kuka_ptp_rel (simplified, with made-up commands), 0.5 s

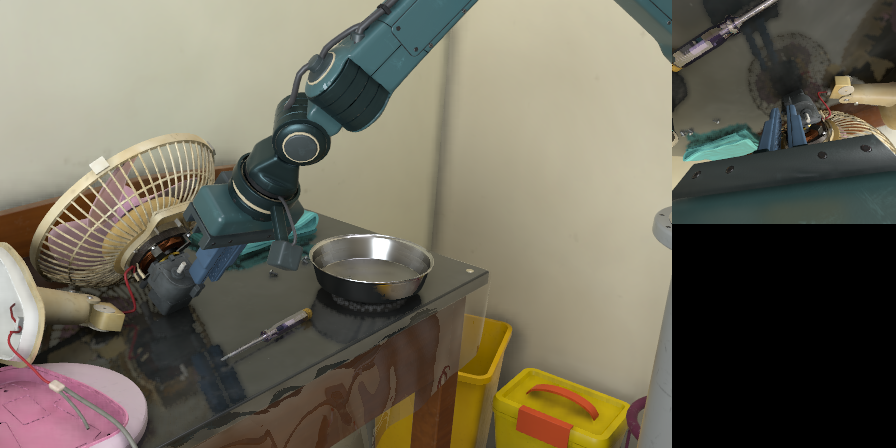R joints -14 51 91 29 14 -126, 602 17 56, 44 -37 -82, 77 63 13, 10. Camera 537 856 426, -8 -93 -35, -100 7 4

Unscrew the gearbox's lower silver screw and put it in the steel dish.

PTP_REL {A1 0.02, A2 0.02, A3 -0.08, A4 0.01, A5 0.14, A6 51.18}
GRIP(9.9)
